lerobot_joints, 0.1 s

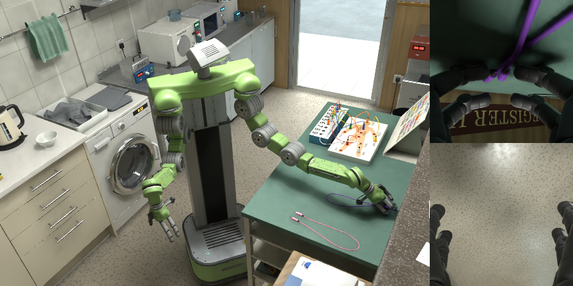R joints 26 -37 96 55 113 158 57, 396 -342 818, -2 3 -100, 87 48 0, 126, tips 18 -74 147, 18 74 147, -18 74 147, -18 -74 147. L joints 31 34 30 35 -10 -76 -22, 626 660 816, 23 68 -69, -95 31 0, 25, tips 19 21 131, 18 -20 130, -18 -20 131, -18 20 130. Torso joints 578. Base. Camera 1642 -339 2111, -80 18 -57, 28 96 -9
{"right_j1.pos": 25.6, "right_j2.pos": -37.2, "right_j3.pos": 96.4, "right_j4.pos": 55.4, "right_j5.pos": 112.8, "right_j6.pos": 157.9, "right_j7.pos": 57.4, "right_grip.pos": 100, "right_thumb_x.pos": 18.4, "right_thumb_y.pos": -73.9, "right_thumb_z.pos": 146.7, "right_index_x.pos": 18.4, "right_index_y.pos": 73.7, "right_index_z.pos": 146.7, "right_middle_x.pos": -18.4, "right_middle_y.pos": 73.7, "right_middle_z.pos": 146.7, "right_ring_x.pos": -18.4, "right_ring_y.pos": -73.7, "right_ring_z.pos": 146.7, "left_j1.pos": 30.8, "left_j2.pos": 33.7, "left_j3.pos": 30.1, "left_j4.pos": 34.8, "left_j5.pos": -10.4, "left_j6.pos": -75.5, "left_j7.pos": -22.4, "left_grip.pos": 20, "left_thumb_x.pos": 18.8, "left_thumb_y.pos": 20.5, "left_thumb_z.pos": 130.7, "left_index_x.pos": 18.4, "left_index_y.pos": -20.4, "left_index_z.pos": 130.5, "left_middle_x.pos": -18.4, "left_middle_y.pos": -19.9, "left_middle_z.pos": 130.9, "left_ring_x.pos": -18.4, "left_ring_y.pos": 20.0, "left_ring_z.pos": 130.3, "t1.pos": 577.6, "forward.pos": 0.0, "left.pos": 0.0, "turn_left.pos": 0.0}

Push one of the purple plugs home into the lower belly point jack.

{"right_j1.pos": 25.6, "right_j2.pos": -37.2, "right_j3.pos": 96.4, "right_j4.pos": 55.5, "right_j5.pos": 112.8, "right_j6.pos": 157.9, "right_j7.pos": 57.4, "right_grip.pos": 100, "right_thumb_x.pos": 18.4, "right_thumb_y.pos": -73.8, "right_thumb_z.pos": 146.7, "right_index_x.pos": 18.4, "right_index_y.pos": 73.6, "right_index_z.pos": 146.7, "right_middle_x.pos": -18.4, "right_middle_y.pos": 73.6, "right_middle_z.pos": 146.7, "right_ring_x.pos": -18.4, "right_ring_y.pos": -73.6, "right_ring_z.pos": 146.7, "left_j1.pos": 30.7, "left_j2.pos": 33.6, "left_j3.pos": 30.6, "left_j4.pos": 35.0, "left_j5.pos": -10.1, "left_j6.pos": -76.1, "left_j7.pos": -22.6, "left_grip.pos": 22, "left_thumb_x.pos": 18.8, "left_thumb_y.pos": 22.5, "left_thumb_z.pos": 130.7, "left_index_x.pos": 18.4, "left_index_y.pos": -23.4, "left_index_z.pos": 130.5, "left_middle_x.pos": -18.4, "left_middle_y.pos": -22.9, "left_middle_z.pos": 130.9, "left_ring_x.pos": -18.4, "left_ring_y.pos": 23.0, "left_ring_z.pos": 130.3, "t1.pos": 577.7, "forward.pos": 0.0, "left.pos": 0.0, "turn_left.pos": 0.0}
